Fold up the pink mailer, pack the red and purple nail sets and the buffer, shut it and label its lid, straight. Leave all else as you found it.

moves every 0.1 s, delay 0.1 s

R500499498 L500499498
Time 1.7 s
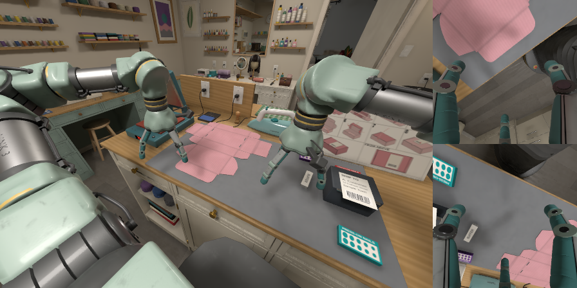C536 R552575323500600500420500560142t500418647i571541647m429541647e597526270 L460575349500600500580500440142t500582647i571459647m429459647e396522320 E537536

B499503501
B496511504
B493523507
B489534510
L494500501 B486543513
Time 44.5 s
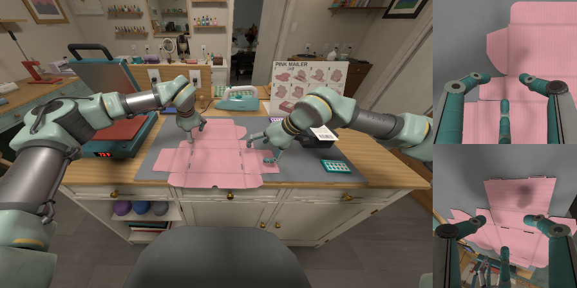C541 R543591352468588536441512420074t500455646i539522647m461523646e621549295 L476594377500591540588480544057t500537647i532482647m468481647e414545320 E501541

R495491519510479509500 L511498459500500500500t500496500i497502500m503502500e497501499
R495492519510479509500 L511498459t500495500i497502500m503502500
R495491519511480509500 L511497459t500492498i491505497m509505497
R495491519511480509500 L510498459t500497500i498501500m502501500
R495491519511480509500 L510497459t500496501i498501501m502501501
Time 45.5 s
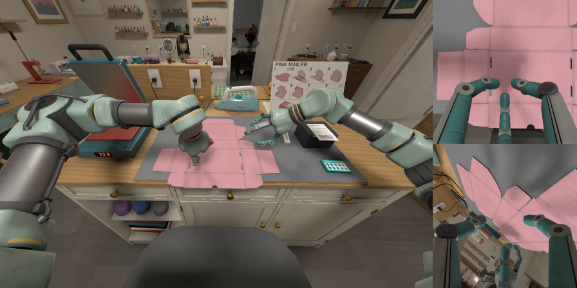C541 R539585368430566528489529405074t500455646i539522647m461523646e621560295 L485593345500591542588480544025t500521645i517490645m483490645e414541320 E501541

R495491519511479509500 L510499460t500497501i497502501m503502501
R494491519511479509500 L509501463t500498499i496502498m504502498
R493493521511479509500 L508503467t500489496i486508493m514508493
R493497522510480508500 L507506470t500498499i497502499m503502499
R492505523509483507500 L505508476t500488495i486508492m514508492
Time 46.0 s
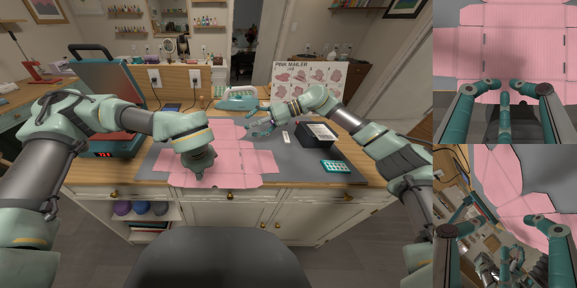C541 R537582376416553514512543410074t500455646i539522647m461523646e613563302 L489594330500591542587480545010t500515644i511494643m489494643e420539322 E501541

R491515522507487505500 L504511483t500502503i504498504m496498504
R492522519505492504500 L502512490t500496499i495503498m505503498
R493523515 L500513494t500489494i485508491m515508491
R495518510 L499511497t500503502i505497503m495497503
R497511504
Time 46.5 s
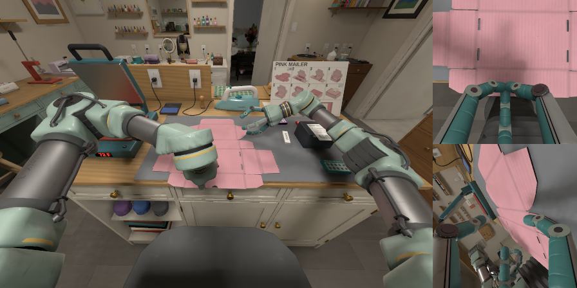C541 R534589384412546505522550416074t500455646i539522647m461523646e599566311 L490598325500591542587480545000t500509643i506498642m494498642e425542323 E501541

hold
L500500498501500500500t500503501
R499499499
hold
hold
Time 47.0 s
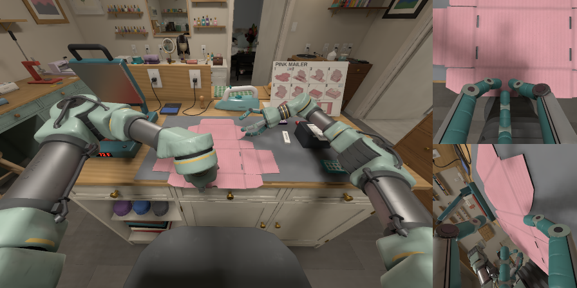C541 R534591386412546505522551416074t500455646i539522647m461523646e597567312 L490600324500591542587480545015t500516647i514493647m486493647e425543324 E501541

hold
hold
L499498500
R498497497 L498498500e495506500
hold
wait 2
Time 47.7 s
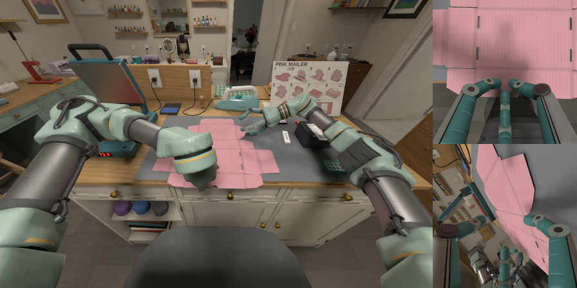C541 R533591385412546505522551416074t500455646i539522647m461523646e597567312 L490600325500591542587480545015t500516647i514493647m486493647e425543324 E501541

hold
R501501496 L502503497500501500500
R502504495500501500500 L504506496500503500500
R503507493500502500500 L503508496
R504507493 L502508497
R503504494500502500500 L500508498
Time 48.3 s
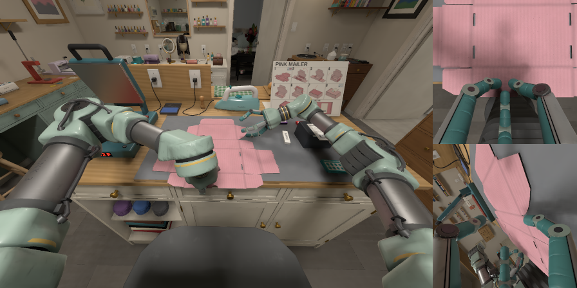C541 R534592384412546506521551416074t500455646i539522647m461523646e599568311 L491602324501591542588480543015t500516647i514493647m486493647e426545324 E501541

L499508499
L499508499
L499507499e499503500
R499499499 L499506500m496497502e498501500
hold
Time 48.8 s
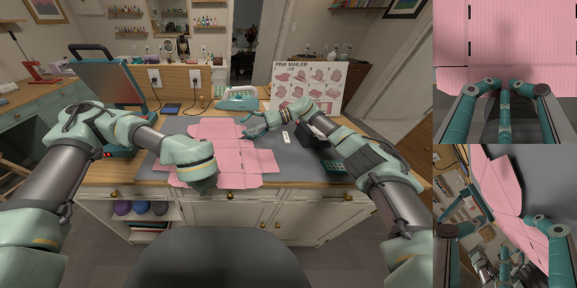C541 R535593384412546507520551416074t500455646i539522647m461523646e601569310 L491604324501591542588480542012t500516647i514493647m490495644e426547324 E501541

Lm493496504
Lm493495504
Lm492495504
Lm491495505
Lm491494505
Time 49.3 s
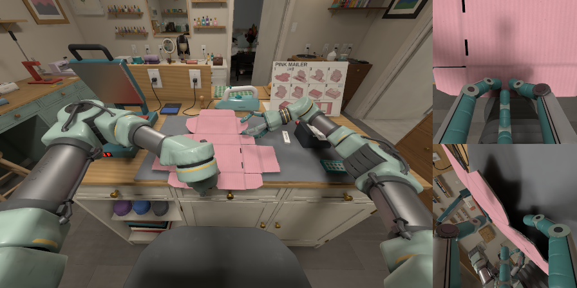C541 R535593384412546507520550416074t500455646i539522647m461523646e601570310 L491605324501591542588479542012t500516647i513492646m490494644e426546324 E501541

Lm490494505
R499499499 Lm490494505
Lm489493505
hold
R499499499 Li502500500m488493505
Lm487493506
Lm487492506
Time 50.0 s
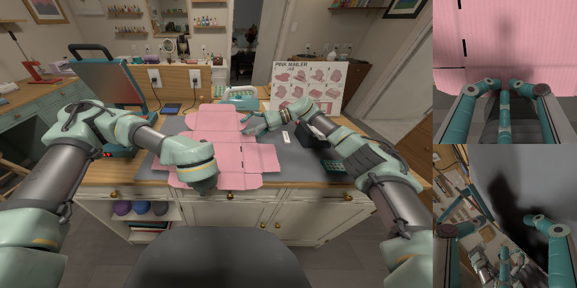C541 R535594384412546507520551416074t500455646i539522647m461523646e601570310 L491605324501591542588479542013t500516646i513492646m489493645e426546324 E501541

hold
Li499500500m486492506
R495499498 Li499500500
R488499498 Lm485492506
R479499498
R472499498 Lm484491506
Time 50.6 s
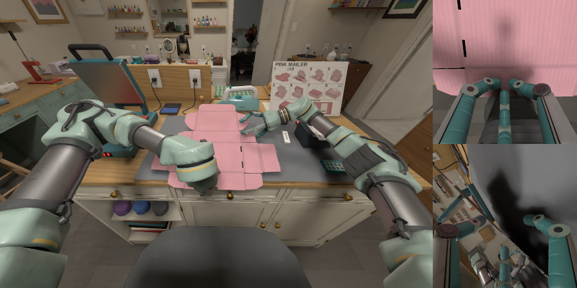C541 R533594384412546507520551416074t500455646i539522647m461523646e600570310 L491605324501591542588479542014t500516647i514492646m488493646e426546324 E501541

R470499498
R472499498
R479499498 L499499499
L499493499m487493505
L499485499500501500500m496498502
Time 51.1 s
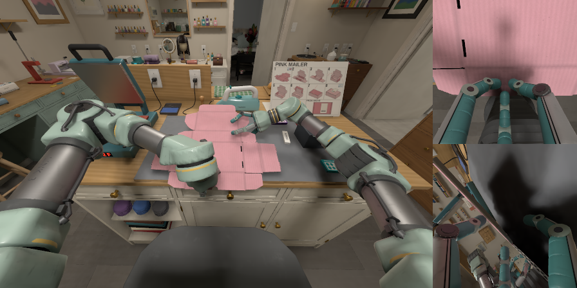C541 R523594384412546507520551416074t500455646i539522647m461523646e597571312 L491604324501591542588479542017t500516647i514492646m485491647e426546324 E501541

L499479499500503501500
L499479501501508504500t500498499i497502499m507504497
L498484504502514507500t500494498i493504497m512507494
L498490507503520509500t500492496i491505495m515508492
L498495508503523510500t500502501i501499501m501500500
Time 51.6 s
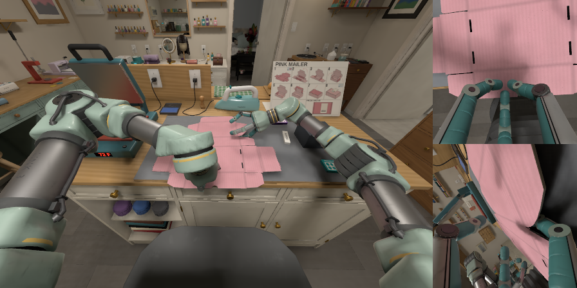C541 R522594383412546507520551416075t500455646i540523647m461523646e597571312 L491598325501590543593483533008t500512645i510494645m489494645e425540323 E501541

L498497508503523510500t500501500i500500501m501500500
Ri499500499 L498497508503523510500t500505502i505497503m495497503
L499497508503523510500t500498499i498501499m502501499
L499497508502524510500t500500501i502499501m498499501
Ri499500500 L498498508502524510500t500498499i496503498m504502498
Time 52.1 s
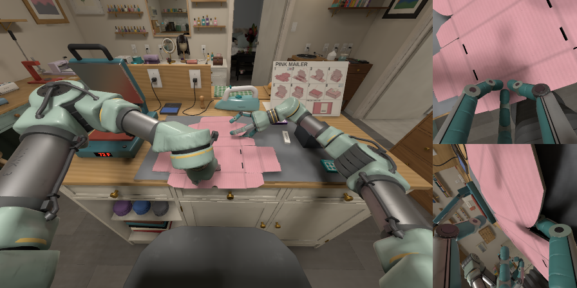C541 R522594383412546507520550416074t500455646i539523646m461523646e597571312 L491597329503589546600497501007t500513645i510494645m491494645e423535322 E501541

L498498509502524510500t500500501i501499501m498499501
L498498509503523510500t500498499i497502499m502502499
Ri499499500 L498497508503523510500t500493497i491505495m508505495
L498498508503523510500t500500501i499500500m500500501
L498497508503524510500t500496498i494503496m506503497
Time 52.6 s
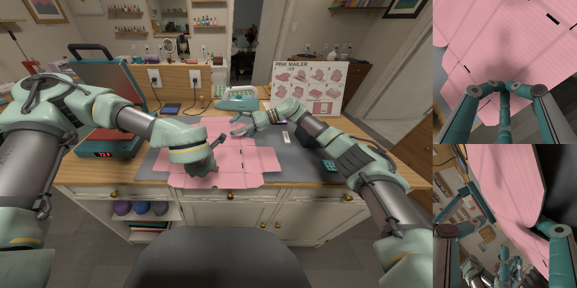C541 R522594383412546507520550416074t500455646i539523646m461523646e597571312 L490597333506588548594511468000t500509644i506497644m493497644e421531320 E501541

L498498508503524510500t500503502i503498502m497498502
L498497508503524510500t500497499i495503498m505502498
L498497509503524510500t500502501i502499501m498499501
L499497509503523510500t500495498i494503497m507504497
L498498509503523511500t500500501i500499500m500499500
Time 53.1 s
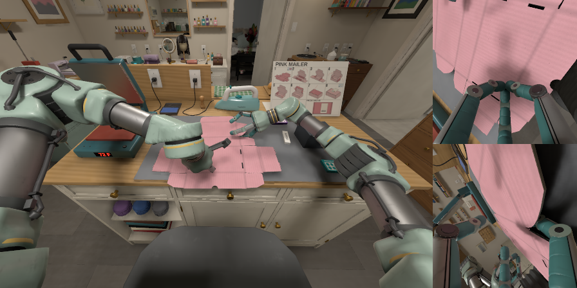C541 R522594383412546507520550416074t500455646i539523646m461523646e597571312 L490596336510587549576525440001t500510645i507496645m493496645e418527318 E501541

L498498508503523511500t500494497i493504496m507504496
L498497508503524510500t500498501i499500502m501500502
L498497508502524510500t500497501
L498497509503524510500
L498498508503523510500t500497500i498501500m502501500
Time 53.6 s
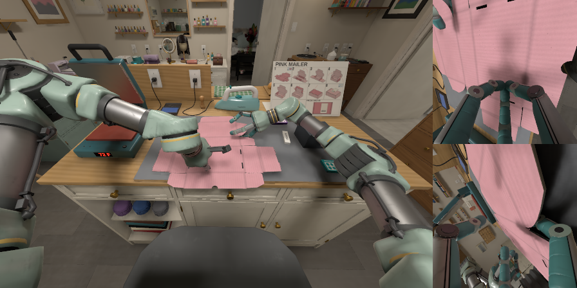C541 R522594383412546507520550416074t500455646i539523646m461523646e597571312 L490595340513587548547537420001t500508647i507496647m493496647e415524316 E501541

Ri499499500 L499498508503523510500t500496498i495503497m506503497
Ri499499501 L498498508503523510500t500495498i494504497m506504497
L498502508502521510500
L499508506502518508500
L499514504501513506500
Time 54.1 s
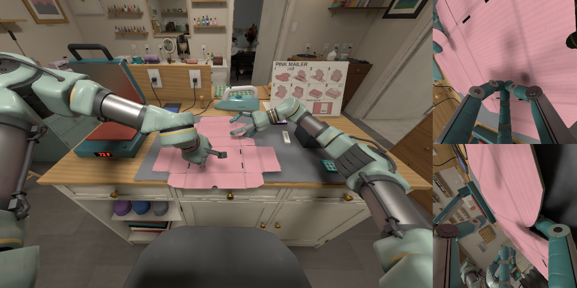C541 R522594383412546507520550416074t500455646i539522647m461523646e597571312 L489596344516587547515545412000t500508647i506496647m494496647e413522314 E501541

L500518502
L499519500m506503497
Ri499499499 L500518499
L500514498
Ri498499499 Lt500491495i488507493m512507493
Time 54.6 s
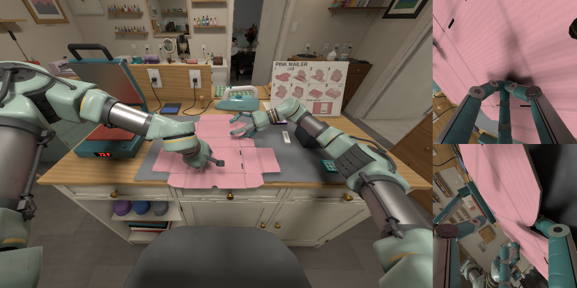C541 R522594383412546507520550416075t500455646i540523647m461523646e597571312 L489603345516587546505546411000t500506647i506496647m494496647e414525316 E501541

Lt500480487i474516479m526516479
Ri495498499 Lt500472477i464522462m536522462
Lt500472477i464522460m537522460
Ri494498499 Li464522461
L499503500m536523461
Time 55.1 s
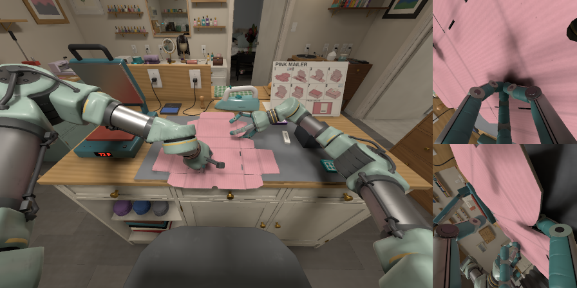C541 R522594384412546507519551416076t500455646i541523647m461523646e596571312 L489604345517587547505546412000t500503644i505495646m495495646e414527317 E501541

Ri494497499 L499505500i464523462
L499508500
Ri494497499 L499509500
L499509500
Ri493497499 Lt500473479
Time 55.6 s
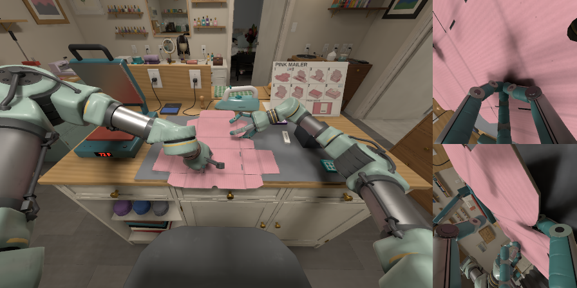C541 R522594384412546507520551416075t500455646i541523647m461523646e596571312 L489604345517587547505547412000t500503644i505495646m495495646e414527317 E501541

hold
hold
R499494495506500499500i492496499 L499508500
R498489489511500499500 L499510500
R499485484517500499500
R499484480521500499500i491496499
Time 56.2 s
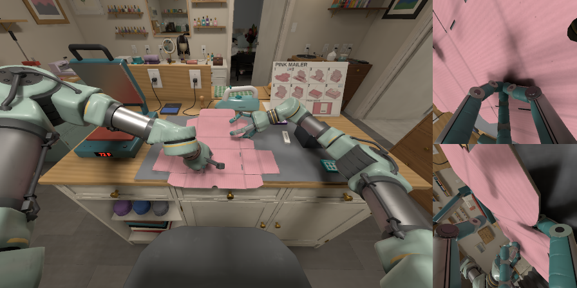C541 R522593383412546510520555419075t500455646i541523647m461523646e599572311 L490604345517587547505547412000t500503644i505495646m495495646e415527317 E501541

R498484478523500499500i490497499
R498486477524500500500
R498487476524500500500i489498499
R498491475524500500500i489499499
R498493474524500500500
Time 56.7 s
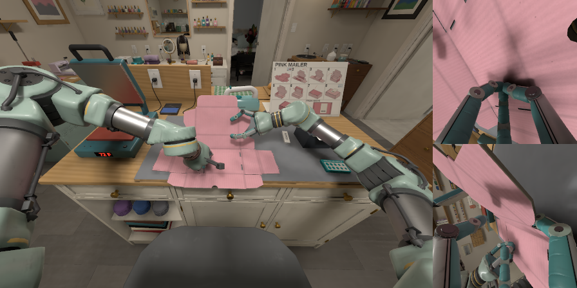C541 R522587376413542524520577440075t500455646i541521647m461523646e610575303 L489604345517586547505547412000t500503644i505495646m496494646e414527318 E501541

R498495474524500500500e522509477
R498499473524500499500i490500498e520510477
R498502473524500499500e518512477
R498505473524499499500i492501499e516515476
R498507474524499499500i493502499
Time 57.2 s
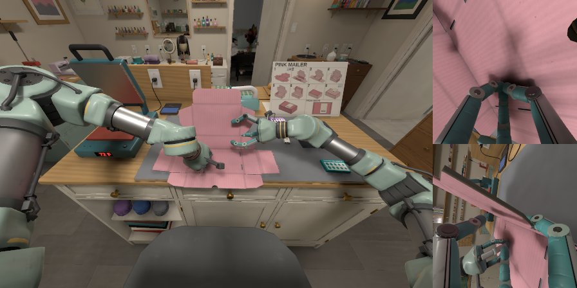C541 R522585366413533538521593469072t500455646i537520646m461523646e619579293 L489604346517586547505547412000t500503644i505495646m496494646e414527318 E501541

R498510475524499500500i494503500
R498512475523500500500i495503500 L498511500
R498515472519500500500i496504500
R498517470513500500500
R498518472503500500500i497505500
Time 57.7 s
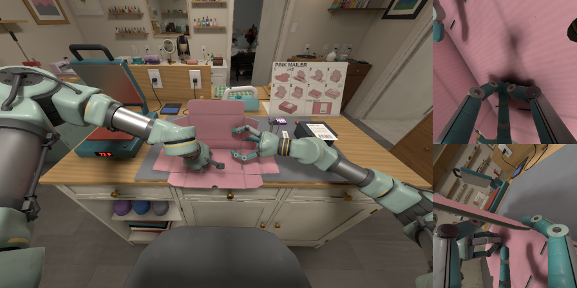C541 R521588357413519546522597502072t500455646i536520646m461523646e624585284 L489604346517586548505548412000t500502644i505495646m496494646e414528318 E501541

R498517476495500500500i497505500
R498514484492500500500i495506500
Ri493507500
R499509496494501500500t500499501i492507500
R500507498
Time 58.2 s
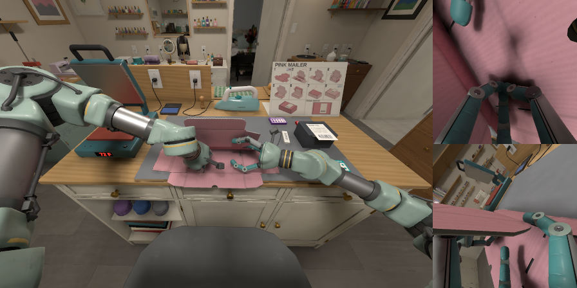C541 R521591349413518546523597505074t500456646i542519647m461523646e627587279 L489604346517586548505548412000t500502644i505495646m496494646e414528318 E501541

Ri491508500
Ri490508499
R500504503497501501500t500498500i489509499
R500501509501501501500t500497500
R500496517500502501500i489510499
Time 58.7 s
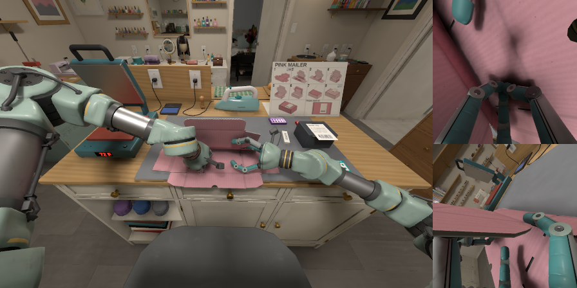C541 R521591349413518545523597505074t500456647i541520646m461523646e627587279 L489604346517586548505548412000t500502644i505495646m496494646e414528318 E501541

R500491525495502501500i489510499
R501489529488502501500t500497500
R501489530481501501500
R503491528477501501500i495506500
R507492527475500501500i498503500
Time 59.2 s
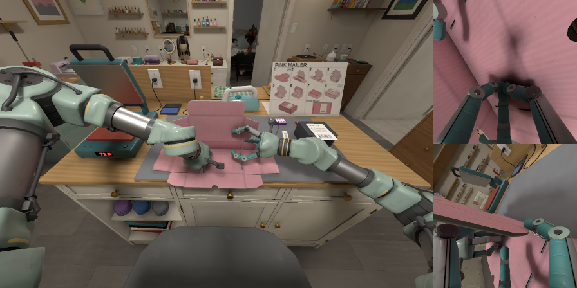C541 R521587359413522544522597494074t500453647i533528646m461523646e624585285 L489604346517586548505548412000t500502644i505495646m496494646e414528318 E501541

R511494526474500501500t500501500i500502500
R513494525474500501500i502500500
R515498521479500500500i503499500
R517506514486500500500t500501500i503498500
R520517504497500500500i503497500
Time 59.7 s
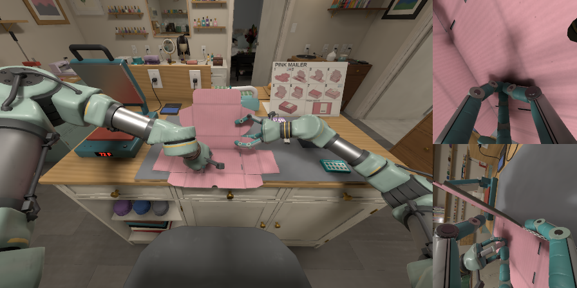C541 R526586368413535534521590463075t500454647i534529646m461523646e620579293 L489604346517586548505548412000t500502644i505495646m496494646e414528318 E501541

R521525495507501500500i501499500
R519524486511501499500i503495500
R513514479511500499500
R506502474
R497492471
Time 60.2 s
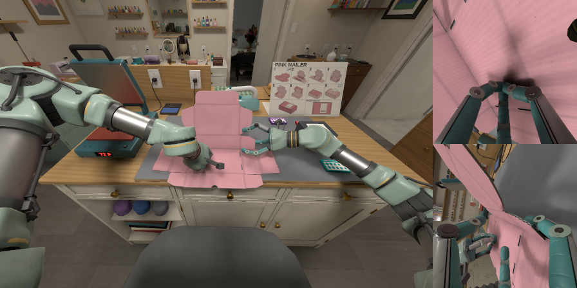C541 R533594365413532537522593469075t500455647i539523646m461523646e623583286 L489604346517586548505548412000t500502644i505495646m496494646e414528318 E501541

R489488472501500500500
R482488474
R475490480i498499500e501490504
R471492486i497499500e495493511
R470494493i496499500e491496515
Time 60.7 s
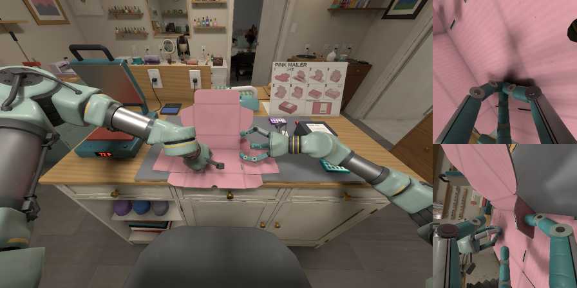C541 R528590355413532538522593471076t500455647i541523646m461523646e627581282 L489604346517586548505548412000t500502644i505495646m496494646e414528318 E501541

R472496500
R479498503i496498500
hold
R498500502i497499500
R508500501
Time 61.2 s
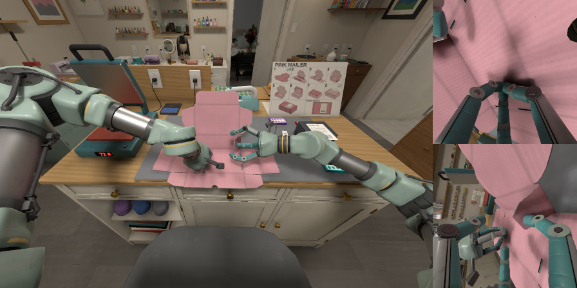C541 R520589354413532538522593471074t500455647i538522647m461523646e624580287 L489604346517586548505548412000t500502644i505495646m496494646e414528318 E501541

R520499500i499500500
R532499499
R537498499i501500500
R533498498i502501500
R524498498i502501500
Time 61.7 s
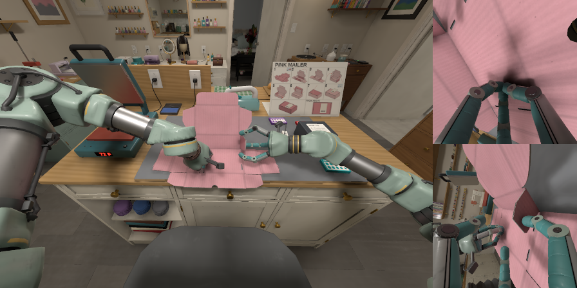C541 R530589354413532538522593471073t500455647i537522646m461523646e628580282 L489604346517586548505548412000t500502644i505495646m496494646e414528318 E501541

R513498499
hold
R501499500
hold
hold
hold
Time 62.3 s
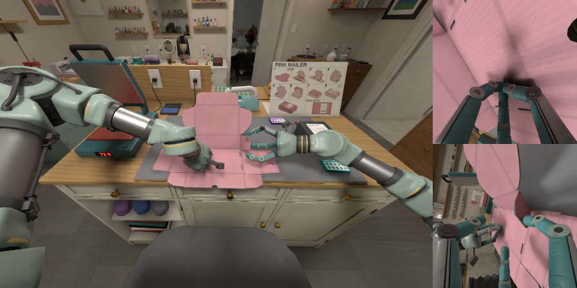C541 R535588354413532538522593471074t500455647i538522646m461523646e630579278 L489604346517586548505548412000t500502644i505495646m496494646e414528318 E501541

hold
hold
R499500501
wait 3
R502495500495500500500 L499506500
R505490499489500500500 L499501500
R509484498483500500500 L499495501
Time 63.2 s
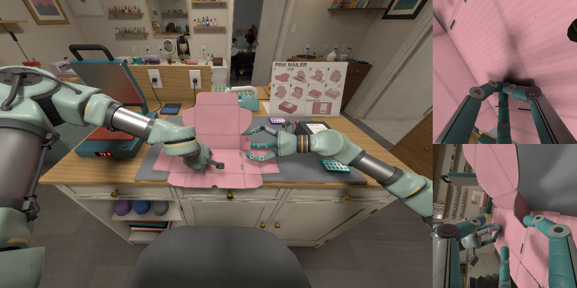C541 R535588354413533537521593469074t500455647i538522646m461523646e630579278 L489604346517586547505547412000t500503644i505495646m496494646e414527318 E501541

R511481497479500501500 L499488502498500499500
R511479494477500501500 L500483503496501499500
R510479491476500501500 L500480504494501498500t500472478
R506482486476500500500 L501483508491502498500
R502487479478500500500 L503489511488503498500
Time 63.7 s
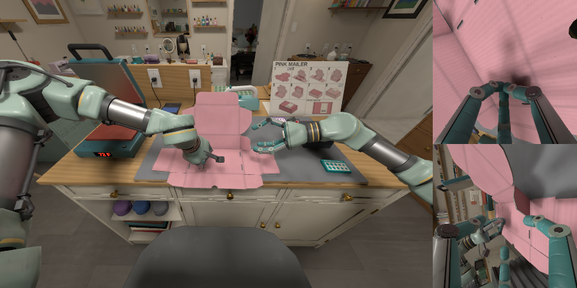C541 R540581351412541526520580443074t500455647i538522646m461523646e631572279 L489600346518589542505542410000t500503645i505496646m495495646e413525316 E501541

R493494467481500500500 L504494515486503497500
R485501455484500500500 L504496516484503497500
R479506444485500500500 L504497516484504496500t500475480i466521465m534521465
R476509439486500500500 L504497515484504496500t500480485i471517474m528518474
R474511437487500501500 L504497515485504496500t500486490i478513482m522513482
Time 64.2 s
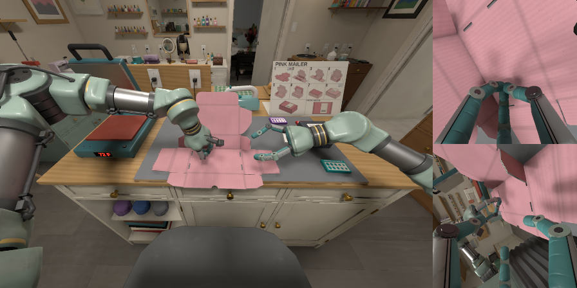C541 R535581336412546515520563424074t500455647i538522646m461523646e633568277 L491598352522595523502523403000t500504645i505496646m495495646e413526316 E501541

R473513439488500501500e506500488 L504499515485503497500t500492495i485508490m514509490
R474520449490499501500 L504501514487503497500t500498498i494504496m506503496
R475527461493499500500 L504504512488503497500t500501499i498501498m502501498
R476534475 L502507508491502498500
R477536485 L501509505494502499500
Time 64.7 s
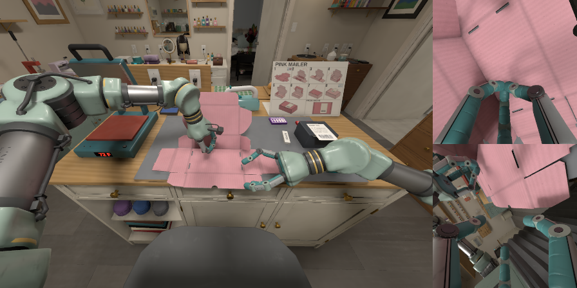C541 R525589315412547508519551416074t500455647i538522646m461523646e636569272 L494599358527596503498503400000t500507645i507496646m494495646e417531319 E501541

R481531498 L500510502i497502498
R486524508 L499511500t500503501i501500501m500499501
R491515516 L499511499t500502501i499500501m501500501
R494509518 L499510499t500501501
R496504513
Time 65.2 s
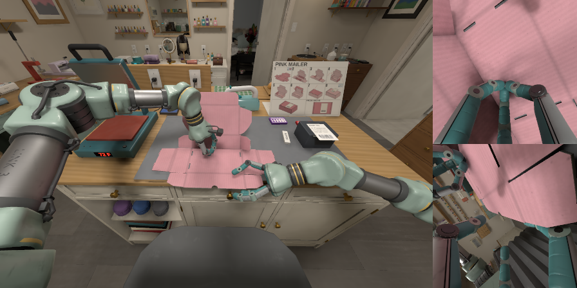C541 R519600316412547508520551416074t500455647i538522646m461523646e632576276 L494603358527596498496499400002t500510646i508495647m493495647e420535321 E501541

R498501507 Lt500499500
Ri501498500 Lt500498500
Lt500497498i492504495m505503496
Lt500485491i477512482m520511484
Ri501497500 Lt500475481i466519466m531518469
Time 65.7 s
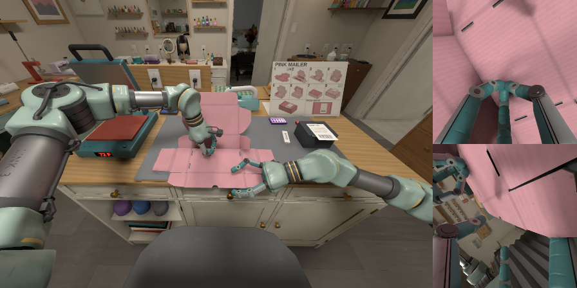C541 R519601319412547508519550416075t500455647i539524646m461523646e631577278 L494604359527596499496500400000t500508645i507496647m495496646e419535321 E501541

Lt500482488i473514477m524514479
L499502498t500474480i464519463m533519465
Ri500498501 L499505498
L499507499m533520466
L499509499i464519463
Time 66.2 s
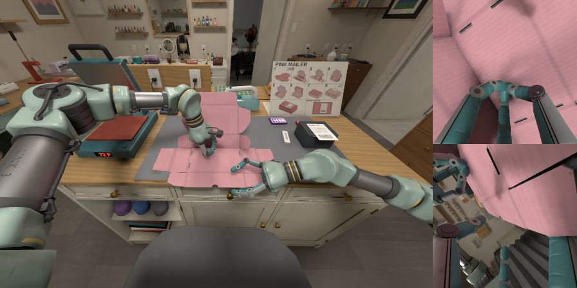C541 R519601319412547508519551416075t500455647i540522647m461523646e631577278 L494604359527596499496500400000t500505643i506498645m497496644e419536321 E501541

Ri499499500 L499510499
Ri498499500 Li463520463m533521466
hold
hold
R499492503499499500500 L499511499
R499484507497499500500i498500499 L499512499
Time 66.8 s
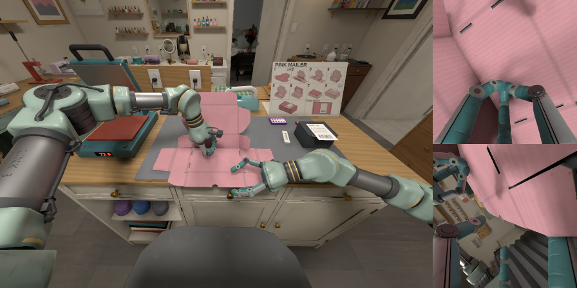C541 R519601320412547508520551416074t500455647i539522647m461523646e631577279 L494605359528596499496500400000t500505643i506498645m497496644e419536322 E501541

R500474513494498500500 L499513498
R500468518492499500500
R500466525490499500500
R499467530490499501500i499495500
R499472535490499501500
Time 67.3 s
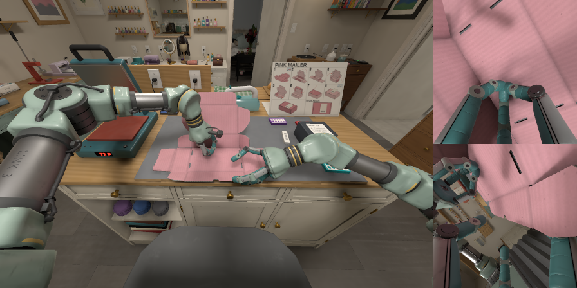C541 R519591325412547502520541411077t500455647i539528646m461523646e628574284 L494605360528596500496501400000t500505643i506498645m497496644e419537322 E501541

R499479539491499500500i498493500
R500488541494499500500i497492500
R500497541i498491500
R499505535499500500500i499491500
R499508528i500491500
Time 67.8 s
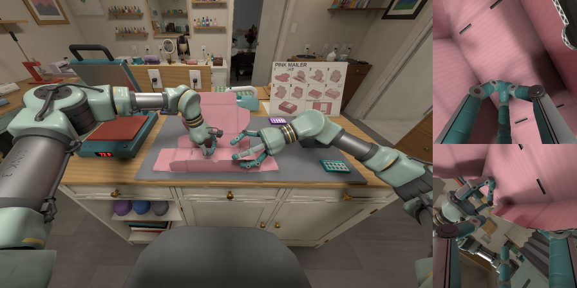C541 R520586340412547496521532408074t500455647i536527646m461523646e621572293 L494605360528596500496501400000t500505643i506498645m497496644e419536322 E501541

R499507518i503489500
Ri505488500
R502499500i505491500
R506494492i507491500
R514491483i508491500
